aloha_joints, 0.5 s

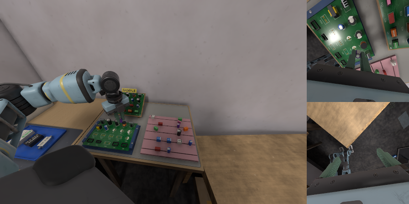R joints 132 80 -74 130 -69 110 -127, 341 -363 218, 0 0 -100, 0 -100 0, 110. L joints 114 77 -83 117 91 -93 116, 424 391 89, -1 0 -100, 97 -25 -1, 14. Torso joints 386. Base. Head 32 36. Camera 196 46 472, 69 43 -59, 53 -85 0
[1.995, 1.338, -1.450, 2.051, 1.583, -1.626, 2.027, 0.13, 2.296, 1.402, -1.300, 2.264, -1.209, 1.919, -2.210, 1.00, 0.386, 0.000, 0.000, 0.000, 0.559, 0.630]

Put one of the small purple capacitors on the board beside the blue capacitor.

[1.933, 1.478, -1.427, 2.115, 1.569, -1.584, 2.609, 0.07, 2.296, 1.401, -1.300, 2.263, -1.210, 1.919, -2.210, 1.00, 0.386, 0.000, 0.000, 0.000, 0.557, 0.630]
